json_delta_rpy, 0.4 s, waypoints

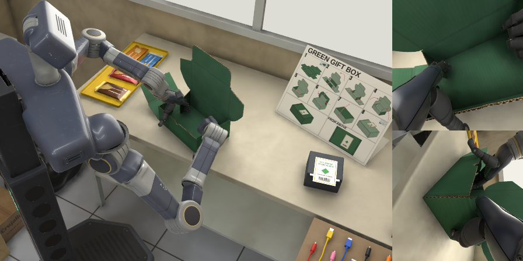R 552 -106 40, 62 5 -78, -9 100 -1, 14, tips 15 33 124, 21 63 124, 3 60 126, -12 58 122, -28 83 109. L 481 67 31, -20 -17 -97, -94 -24 23, 96, tips 15 36 106, 21 -129 107, 4 -130 108, -15 -131 104, -31 -124 84. Base. Camera -227 -1014 1263, 43 56 -71, 81 -59 2

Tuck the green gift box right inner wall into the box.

{"right": {"position": {"x": 0.5, "y": 2.0, "z": 5.7}, "rotation": {"roll": 0.4, "pitch": 0.4, "yaw": 0.0}, "grip": 0.00, "thumb": {"thumb_x": 4.1, "thumb_y": 34.3, "thumb_z": -17.1}, "index": {"index_x": -0.5, "index_y": -14.2, "index_z": -5.1}, "middle": {"middle_x": 1.0, "middle_y": -14.9, "middle_z": -8.0}, "ring": {"ring_x": 0.1, "ring_y": -4.5, "ring_z": -1.9}, "little": {"little_x": 0.0, "little_y": -3.0, "little_z": 0.0}}, "left": {"position": {"x": 2.4, "y": -0.6, "z": -14.5}, "rotation": {"roll": -1.4, "pitch": -0.1, "yaw": -0.7}, "thumb": {"thumb_x": 2.4, "thumb_y": -3.9, "thumb_z": 2.9}, "index": {"index_x": 0.0, "index_y": -0.1, "index_z": -0.1}, "middle": {"middle_x": -6.7, "middle_y": 0.5, "middle_z": -0.5}, "ring": {"ring_x": 23.5, "ring_y": 4.9, "ring_z": 0.0}, "little": {"little_x": 0.0, "little_y": -1.0, "little_z": 0.0}}, "base": {"forward": 0.0, "left": 0.2, "turn_left": 0.1}}
